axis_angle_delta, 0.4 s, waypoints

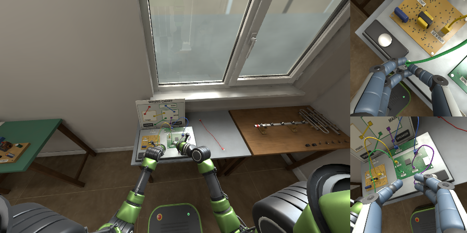R 500 -72 954, 61 6 -79, -21 -95 -23, 23, tips 0 -21 145, 12 20 146, -12 20 147. L 505 110 821, 26 31 -92, 64 -76 -7, 0, tips 0 6 142, 12 -12 147, -12 4 142. Base. Camera 111 -6 1668, 67 -5 -74, -7 -100 0

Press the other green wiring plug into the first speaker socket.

right position: 0.0 0.0 0.0; gripper: 2.4; thumb: 0.0 0.0 0.0; index: 0.0 0.0 0.0; middle: 0.0 0.0 0.0
left position: -0.1 -0.6 -0.2; thumb: 0.0 -2.3 -1.4; index: 0.0 2.8 -1.4; middle: 0.0 1.1 -0.7
base: 0.0 0.0 0.0
